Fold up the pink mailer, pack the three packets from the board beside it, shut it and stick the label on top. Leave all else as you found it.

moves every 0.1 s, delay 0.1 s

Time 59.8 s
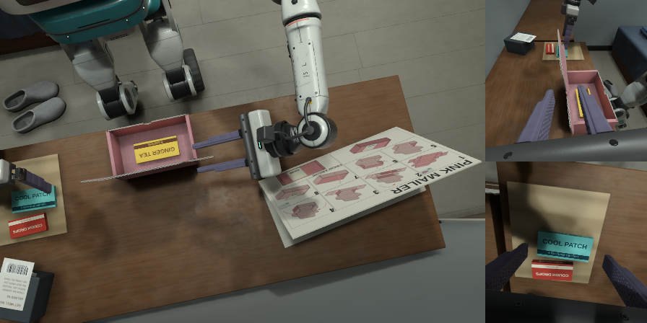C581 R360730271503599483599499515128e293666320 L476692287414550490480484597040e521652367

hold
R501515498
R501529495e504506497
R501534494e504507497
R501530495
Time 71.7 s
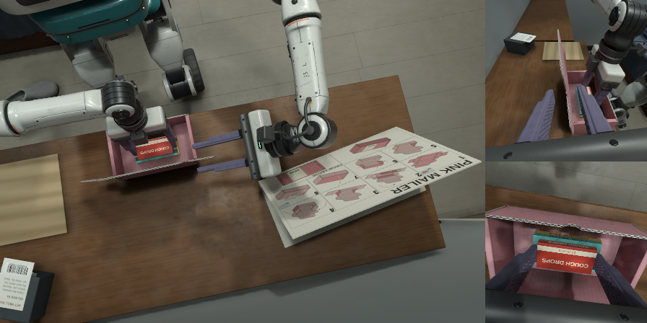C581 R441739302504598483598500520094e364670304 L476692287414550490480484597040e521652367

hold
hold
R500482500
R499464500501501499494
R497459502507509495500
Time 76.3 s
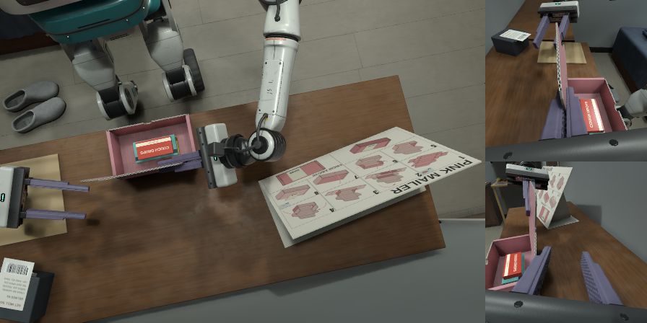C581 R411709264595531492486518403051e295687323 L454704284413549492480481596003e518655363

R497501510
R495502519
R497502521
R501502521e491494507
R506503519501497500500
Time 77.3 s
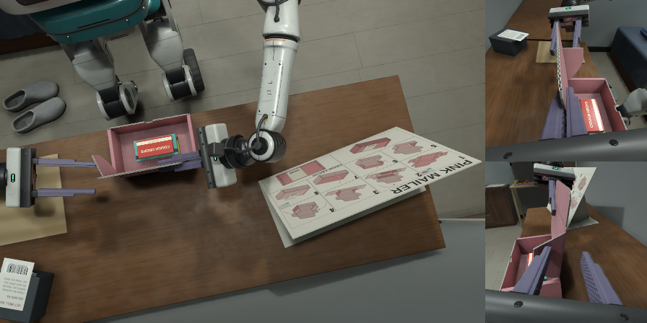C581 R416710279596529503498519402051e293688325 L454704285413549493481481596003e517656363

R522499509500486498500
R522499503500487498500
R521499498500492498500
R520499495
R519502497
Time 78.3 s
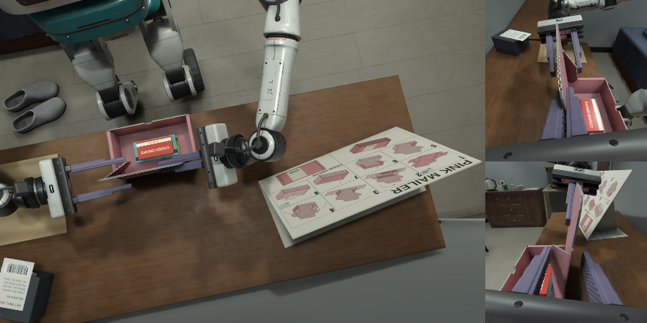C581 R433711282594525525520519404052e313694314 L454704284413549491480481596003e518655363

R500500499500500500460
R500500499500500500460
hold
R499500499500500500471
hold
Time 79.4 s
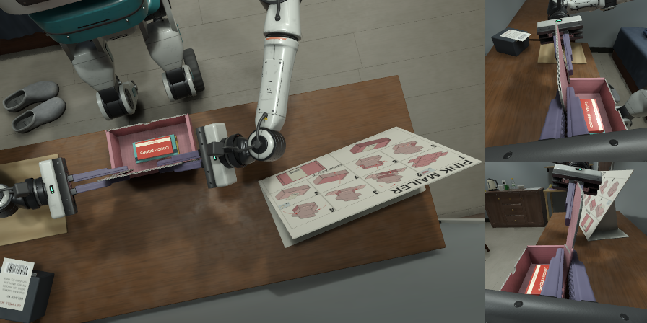C581 R433711282593525525521519404009e314694314 L454704284413549491480481596015e518655363

hold
hold
L508495500
L524486502
L535480503
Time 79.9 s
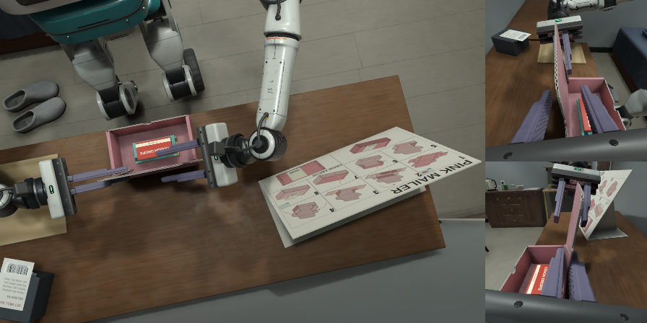C581 R433711282593525525521519404009e313694314 L455704284413549492480481596050e518655364

L538479503
L537486498500497502500e501497503
L535497490499491505500
L532506485497486507500
L528513484497483508500
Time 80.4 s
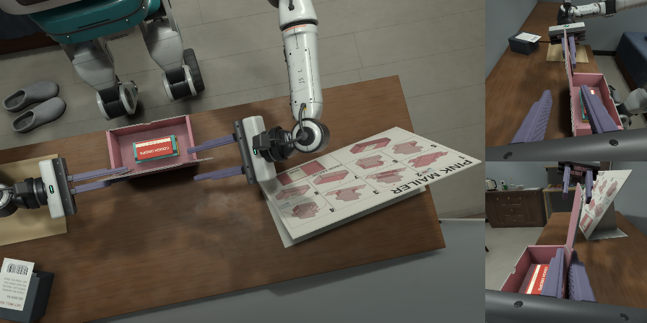C581 R433711282594525525521519404009e313694314 L475696283412546485474481595050e520655366

L520521489496482508500
L509532496496482507500
L502529507497486505500
L498515519
L495505524499498501500
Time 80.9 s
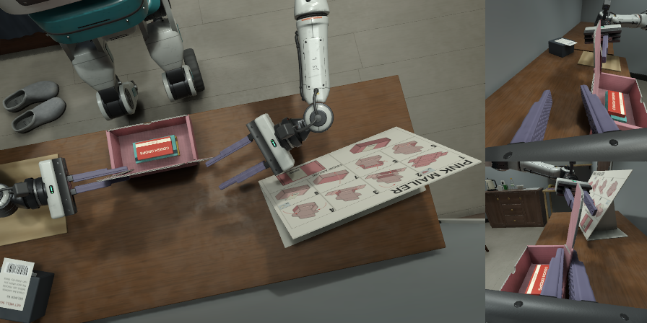C581 R433711282593525525521519404009e313694314 L484708280416533456449482584050e530664381

L491502521
L488503517500503500500
L484503514500506500500e501498501
R500500499500502500500 L482503511499509501500e498499492
R500499501497502500500 L479502507497512501500
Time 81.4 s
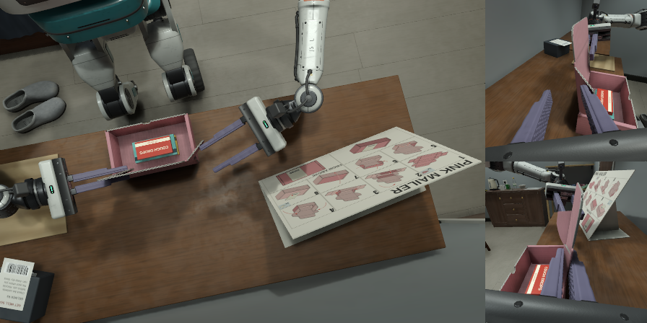C581 R433711282593525526522518404009e314694314 L480710290416531456450482584049e534664390

R500499503494502499500 L480502506494510500500
R499499505490502498500 L482500508490505498500
R498500508487501497500 L486501510487502497500
R498500509485501497500 L491501511485501497500
R498501510484501497500 L495502511484500497500
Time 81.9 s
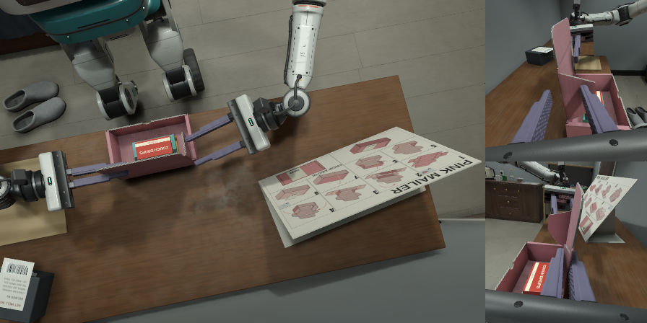C581 R433711285594526522522504402009e310695316 L470710294411527463461496592049e533667390

R498501510484501497500e487500508 L497502511484500496500
R499502510484501496500e488501508 L497503511484500496500
R499503510483500496500 L497504510484500497500
R498504510483500497500 L497505510484500497500
R498505510484500497500 L498505510484500497500
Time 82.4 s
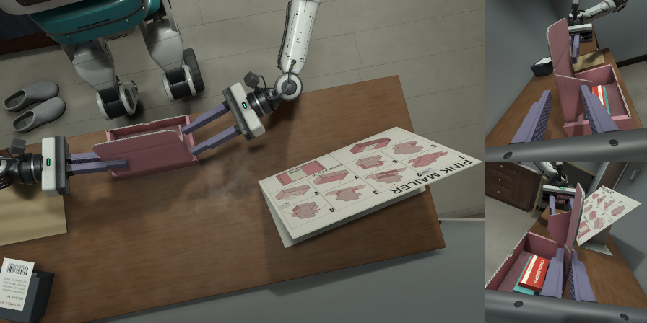C581 R431712291596525513520472406009e303696321 L468712300413520456462527588050e536671400

R498506510484500496500 L498506510484501497500
R498506510484500496500 L498506509484501497500
R498507509484500496500 L497506508484500497500e500506507
R499507509484500496500 L497507508484500497500e500505506
R499506507488500497500 L503502509488501496500
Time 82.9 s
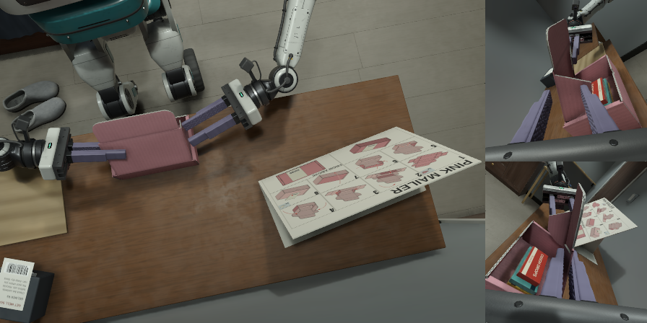C581 R430715296598521506517443419009e298700327 L467715306414511451464555575050e536675406

R500503503494500499500 L512492511496502494500
L514478505502502489460
L509465494505500483460
L499461489506499479460
L487464492507499477500
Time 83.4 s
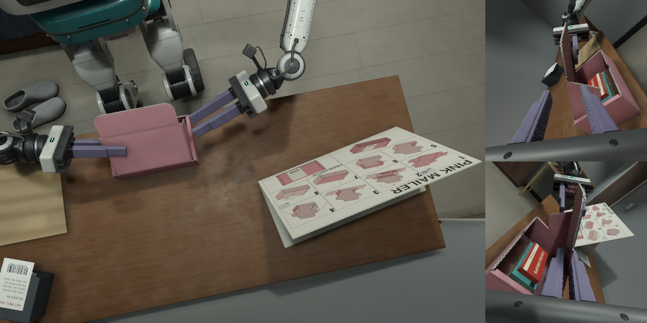C581 R430716298598520503516434426009e297702330 L471707308415523452477566572050e537669412

L474474496507498477460
L462485500507497477475
L455494501506498478500e491460465
L453499498506498478500
L454502496506498478500
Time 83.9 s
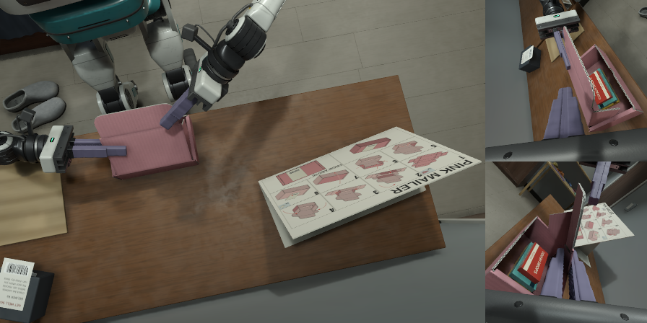C581 R430716297598520503516434426009e297702330 L455695306436563456504560580000e535652401

L454503496506498479500
L465502497505498484500
L484501498502498492500
L497500500
hold
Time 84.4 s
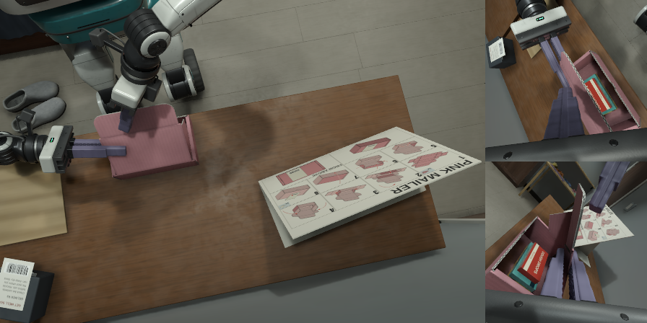C581 R430716297598520503516434426009e297702330 L435696305461583461519549585000e519629378

hold
L498505507
L496511515
L491514518e499496502
L486516519e495494498
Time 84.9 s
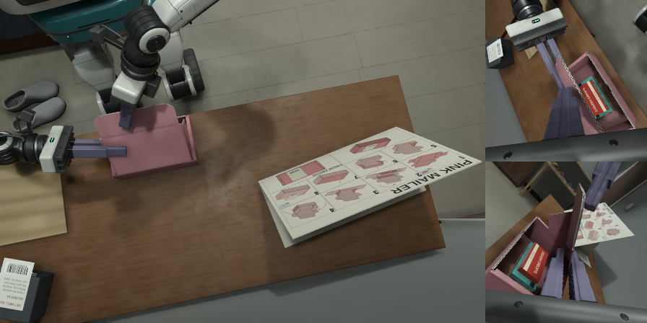C581 R430716297598520503516434426009e297701330 L434698308461583460519549585000e520630379

L485520516e494497493
L489525513e495502491
L494531511502501501500e499507491
R503496496 L498533509e501512490
L502530503e501512490
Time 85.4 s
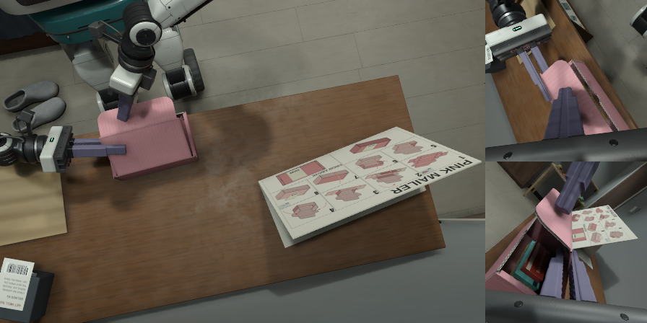C581 R429717299598521506519433428010e297702330 L429708314461583459518551584000e518629377

L504523494
L504517490
R500497500501501498500 L503512490
R500500503497500497500 L502511494
R500503507492499496500 L502512498501500500500
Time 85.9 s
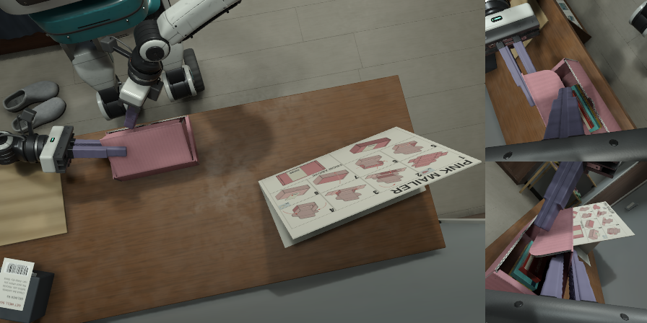C581 R430717297598521502516433427009e297701330 L430718312460583460519550585000e518634373

R500505508489499496500 L501512501
R500505508488499496500 L501511502
R499506508489499496500 L500509503
R499506507489499496500 L500508503
R500507507489498496500 L500507503
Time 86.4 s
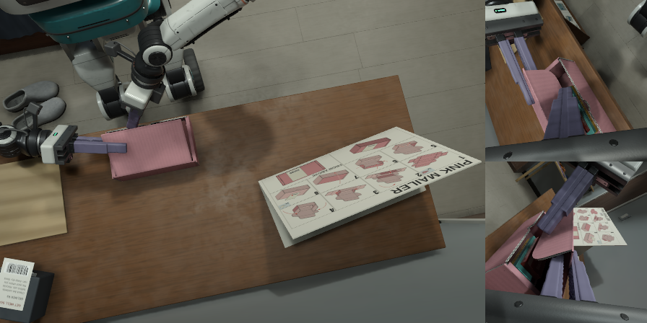C581 R429719299599516498512419442009e296706335 L430723313460583461519549585000e518636371

R500508506490498497500 L500506503
R500509506490499497500 L500504503e499499499
R500509506490499498500 L500502504
R500507505494499499500 L501496506
L504488506
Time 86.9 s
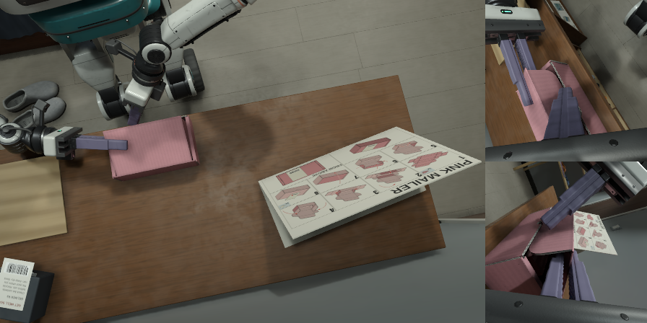C581 R429722301599511496508409459009e297713341 L430726316460583461519549585000e518637370

L507476505
L510469501
L514477490
L517490478
R500502501500500499500 L515501471e500505496
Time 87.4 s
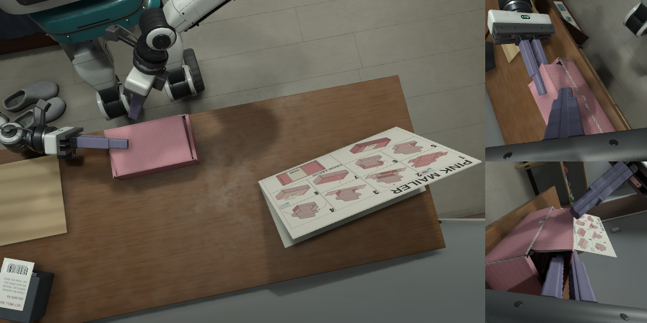C581 R429723302599511497509408461009e297713342 L434715316460583461519549585000e522633379

L510508472e496505489
L505511485
R500501500500500499510 L501511498
L500507503
R500501501
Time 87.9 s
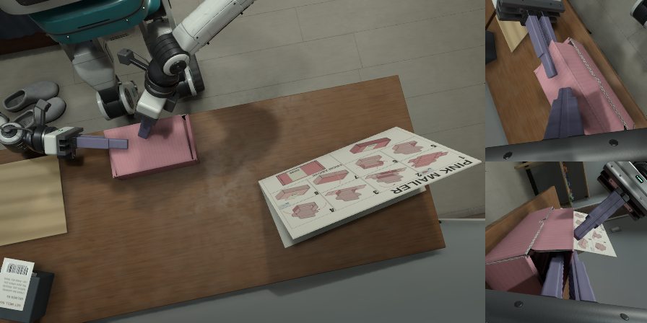C581 R429723302599511496509409461009e297713342 L439718306460583461519549585000e521636376

hold
R498499500
R483497500
R467496501
R460496501
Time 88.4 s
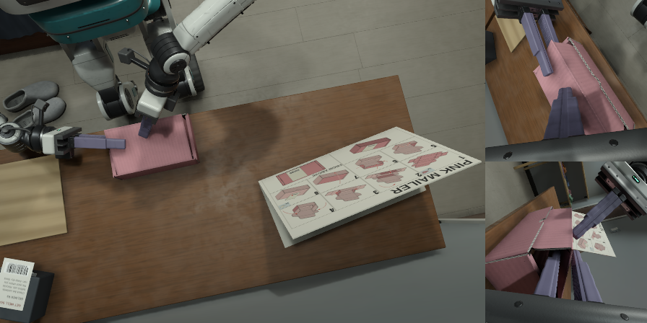C581 R426723302599510496508408461019e295713344 L439718306460583461519549585000e521636376

R463496501
R478497501
hold
hold
hold
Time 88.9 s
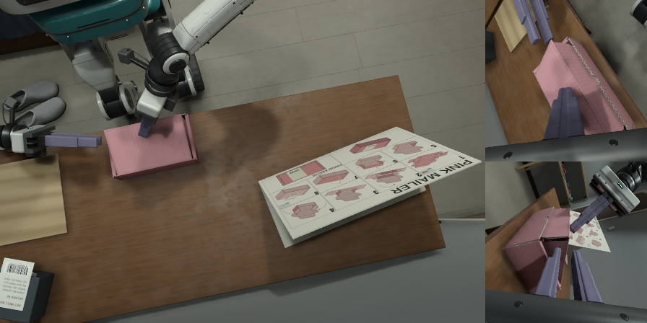C581 R411721303599510496508408461019e286708352 L439719307460583461519549585000e521636376

L500502500
hold
hold
R489493497514501503507 L498506503
R480486493528502505500e481462488 L496510505
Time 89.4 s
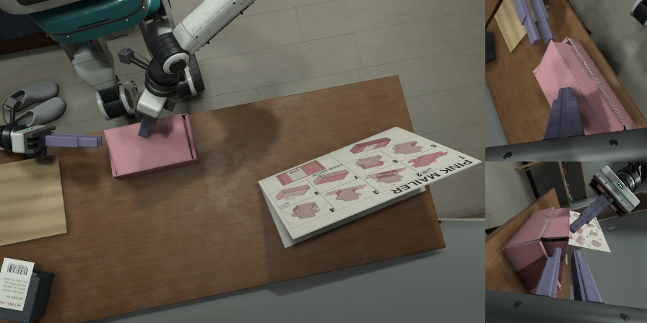C581 R411721303599510496508408461019e286708352 L439719307460583461519549585000e521636376

R482485489532502505500 L494514506
R487488485532502505500 L495516506
R493492478533502505500 L497517505
R498494473533503505500 L498515503
R501495471532503506500 L498511502
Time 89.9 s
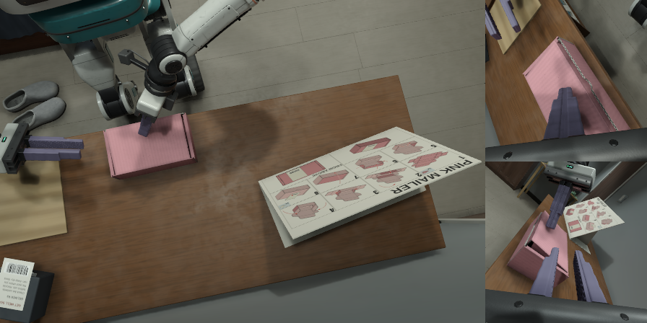C581 R403714295598520502513446417026e281693344 L437726309461583460519549585000e521638373

R501495470532503506500 L499507501
R500495470533503505500
R500496471533503505500
R501496471532503506500 L500495500
R501495471532503506500 L501488500501500500500e498489504
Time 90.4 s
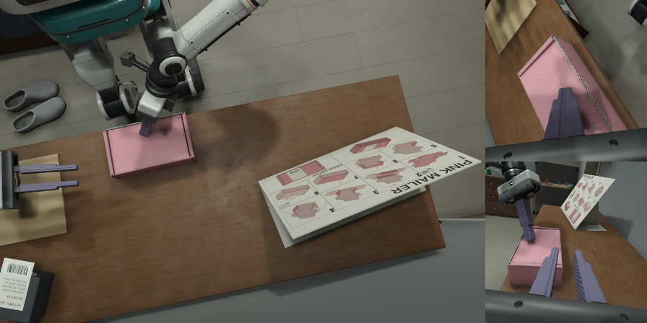C581 R403711279596526512511507401026e292693329 L437729309460583460519549585000e521640372

R501495471532503506500 L506480495506498499500e496484504
R500495471532503505500 L512476491511495499500
R498497472532503505500 L516479487513495499500
R495498475531504505500 L520485484514495499500
R489500477528509502500 L522489482514495499500
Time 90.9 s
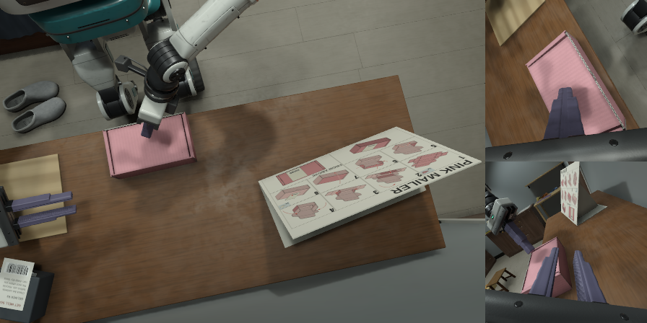C581 R403709263594524524503565424026e308690315 L441719306464588470514537592000e519635373

R483502479524516499500 L523492481513495499500
R474505483521522496500 L523493480513495499500
R467507487518526494500 L522494482512495499500
R463509489516528494500e449502541 L513496489507497499500
R462509491516528493500e454495542 L504499496502499500500
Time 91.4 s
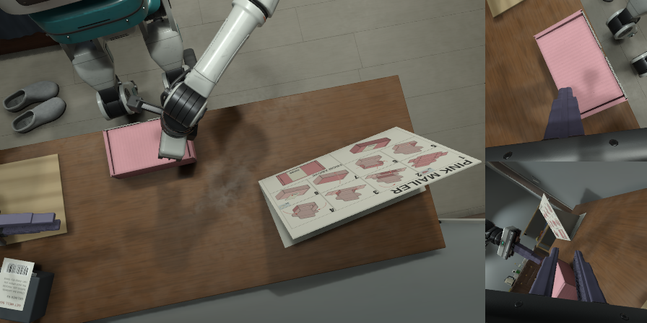C581 R392711253599512502489592463026e300693322 L454714296466594491506511599000e515638366

R462509492517527493500 L501500499
R462509491516527493500
R466511488516528493500
R472515485516528493500
R482522480517528494500 L500500500
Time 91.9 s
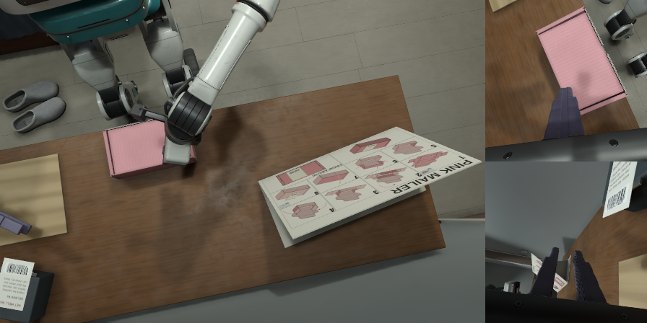C581 R371716248588507453492600500026e279688343 L455714295466594493505510599000e514638365

R491526478516526494500
R496518486510516496500
hold
R499500499
hold
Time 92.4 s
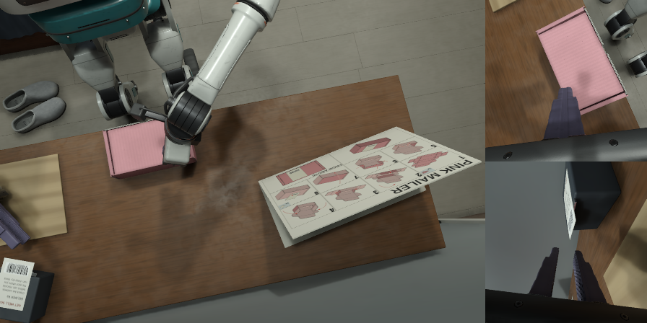C581 R366725240567514428504597522026e280696349 L455714295466594493505510599000e514638365

R500501498
R498503488
R496505478
R495506474
R496505476
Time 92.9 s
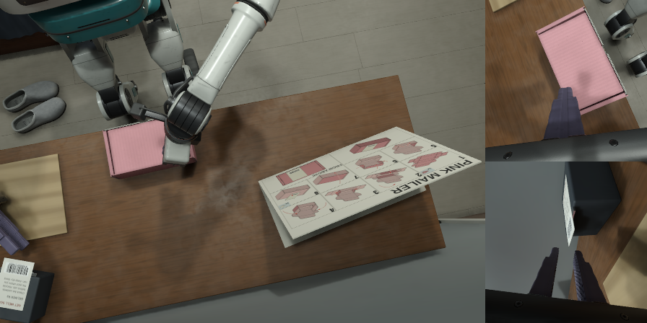C581 R365726235568514428504597522026e281695345 L455714295466594493505510599000e514638365

R497502485
hold
hold
R500500500500500500474
hold
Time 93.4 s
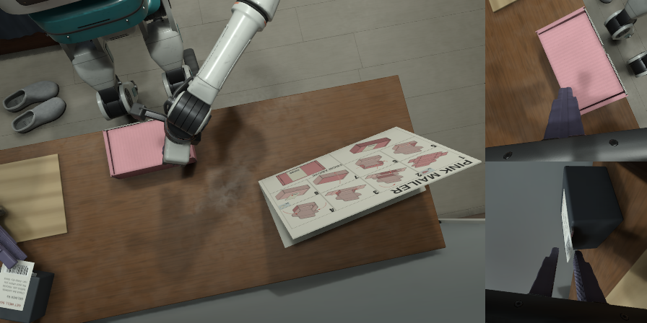C581 R363728228568514428504597522026e284695340 L455714295466594493505510599000e514638365

hold
hold
hold
hold
hold
hold
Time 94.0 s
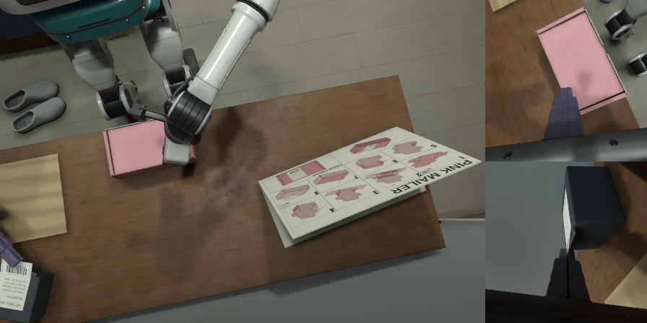C581 R363727228568513428504598521000e284695340 L455714295466594493505510599000e514638365

R500498500
R500492498
R499485497
R499481496
R500479499
R501476503
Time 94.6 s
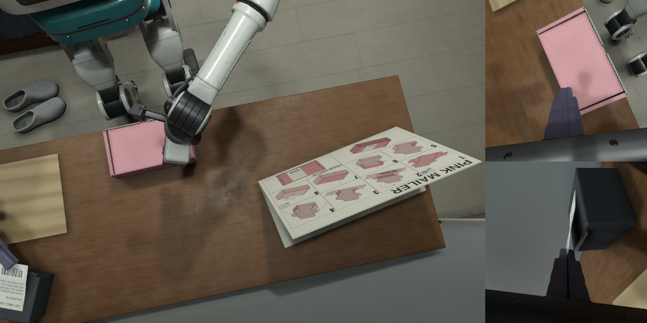C581 R363722227568514428504597522000e283691339 L455714295466594493505510599000e514638365

R509475512500498500500
R518476521500496500500
R527486530500495500500
R533497537500494500500
R534501540500494500500
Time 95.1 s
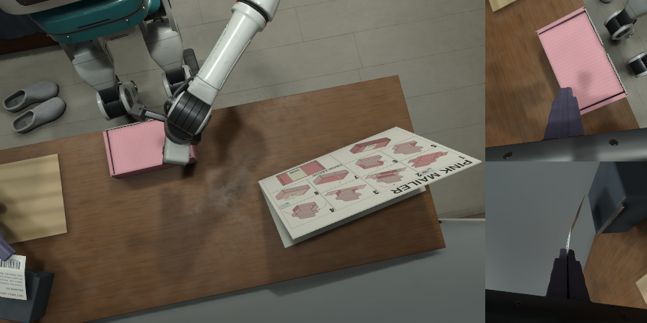C581 R371710236571514431503597522000e279684341 L455714295466594493505510599000e514638365

R535501540500494500500
R535502540500495500500
R535502540500495500500
R535502540499494500500
R535501540499494499500
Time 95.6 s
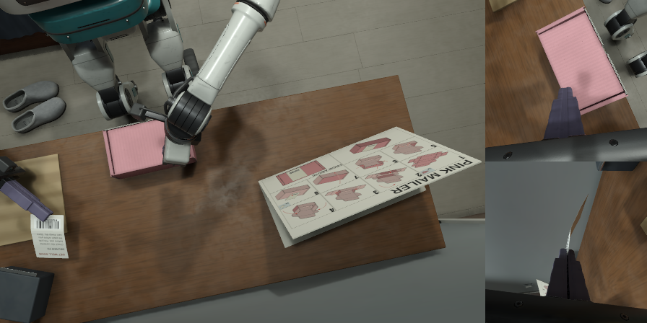C581 R390711258577515438500597523000e279692346 L455714295466594493505510599000e514638365

R535501540500495499500
R535502540500495500500
R535502540500494500500
R534501540500494500500e515523500
R534501540500495500500
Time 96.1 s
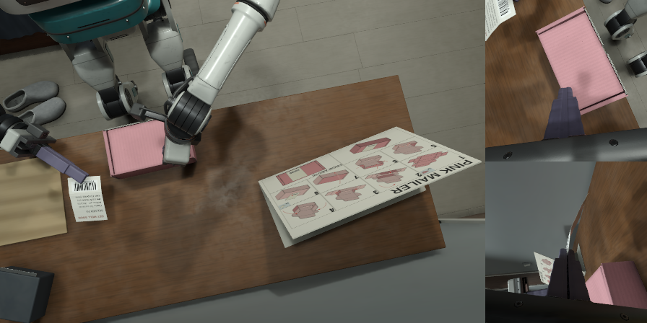C581 R410712280583514446498598522000e285703347 L455714295466594493505510599000e514638365

R535502540501495500500
R535502540500494500500
R534502540500494500500
R534502540500495500500
R532501537500495500500
